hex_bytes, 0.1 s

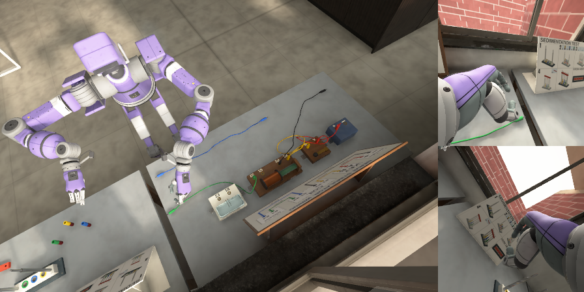R -680 916 244, -13 77 -63, 55 -47 -69, 13, tips 17 27 107, 17 67 108, 6 43 74, -10 40 66. L -319 996 273, -58 74 -33, -49 0 87, 14, tips 18 -27 106, 17 -67 108, 6 -44 74, -10 -40 66. Base. Camera 1158, -10 88 45, 99 12 0

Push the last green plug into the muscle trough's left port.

800800800800800800DD080080080080080080080080080080080080074D7F88CF8098007F5DBE800800800800800800800800800800800800800800800
